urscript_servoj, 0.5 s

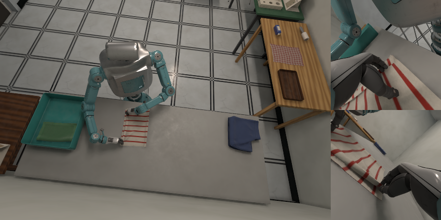R joints 26 37 -9 79 95 -65 -73, 530 -279 831, 24 35 -90, 44 79 42, 0, tips 17 42 123, 22 55 125, 5 53 124. L joints 57 9 -78 94 76 -68 -45, 312 -97 816, -1 -2 -100, 50 87 -2, 68, tips 15 -4 125, 21 -87 125, 4 -87 125. Torso joints 291. Base. Camera 885 -111 2195, -33 21 -92, 41 91 6
servoj([0.4493, 0.6531, -0.1516, 1.3791, 1.6580, -1.1289, -1.2759]) # right
rq_move(255) # right
set_thumb([0.017, 0.042, 0.123]) # right
set_index([0.022, 0.055, 0.125]) # right
set_middle([0.005, 0.053, 0.124]) # right
servoj([0.9990, 0.1537, -1.3603, 1.6452, 1.3278, -1.1802, -0.7836]) # left
rq_move(74) # left
set_thumb([0.015, -0.004, 0.125]) # left
set_index([0.021, -0.087, 0.125]) # left
set_middle([0.004, -0.087, 0.125]) # left
set_torso([0.291])
set_base([0.000, 0.000, 0.0000])

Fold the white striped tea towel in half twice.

set_thumb([0.017, 0.056, 0.118]) # right
set_index([0.021, 0.045, 0.121]) # right
set_middle([0.005, 0.049, 0.122]) # right
servoj([0.9927, 0.1473, -1.3585, 1.6421, 1.3277, -1.1746, -0.7739]) # left
rq_move(58) # left
set_thumb([0.015, -0.001, 0.125]) # left
set_index([0.021, -0.091, 0.125]) # left
set_middle([0.004, -0.091, 0.125]) # left
